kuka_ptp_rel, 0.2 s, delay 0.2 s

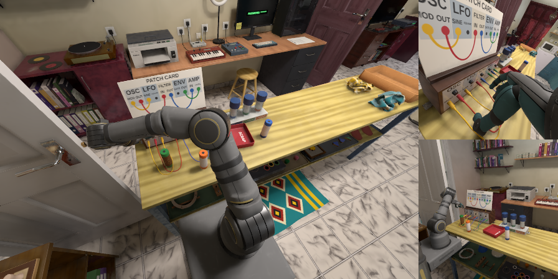R joints -1 41 60 88 -75 94 157, 493 221 177, 40 9 -91, 22 -98 0, 40, tips 13 3 97, 13 76 98, 5 36 63. Torso joints 522. Base. Camera 11 131 669, 59 -24 -77, -37 -93 0

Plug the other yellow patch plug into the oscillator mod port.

END
